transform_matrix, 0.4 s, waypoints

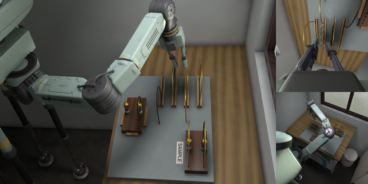R 680 346 199, 22 7 -97, -92 -32 -23, 24. Base. Camera 1046 -575 1126, -36 57 -74, 90 43 -10
matrix: 0.331 -0.917 0.222 0.680 -0.944 -0.323 0.073 0.346 0.004 -0.234 -0.972 0.199; gripper: 0.024
base: 0.000 0.000 0.000

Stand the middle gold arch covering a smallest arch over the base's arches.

matrix: 0.332 -0.915 0.231 0.699 -0.943 -0.322 0.079 0.359 0.002 -0.244 -0.970 0.150
